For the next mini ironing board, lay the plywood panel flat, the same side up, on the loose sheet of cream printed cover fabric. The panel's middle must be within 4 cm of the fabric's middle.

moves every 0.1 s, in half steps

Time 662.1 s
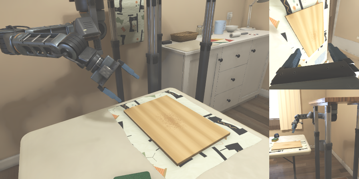C526 R494568389572569498565433535094e374526436

done
